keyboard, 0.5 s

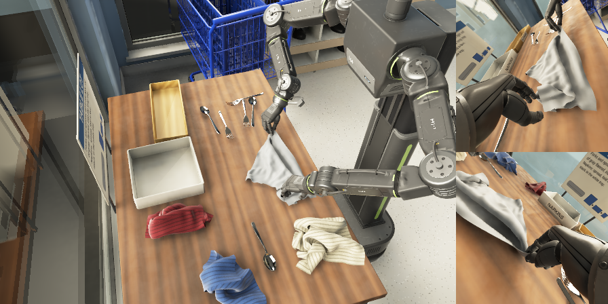R 144 1064 1079, 6 99 -12, -83 -2 -56, 0, tips 12 40 103, 19 44 106, 4 42 107, -11 39 102, -23 40 92. L 195 1030 746, 1 100 6, 77 3 -63, 26, tips 13 -20 104, 17 -58 106, 3 -59 106, -10 -59 102, -24 -61 92. Base. Camera 1906, -2 74 68, 100 3 0

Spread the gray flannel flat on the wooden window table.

L> a14 f16 w6 k2 e16 j1
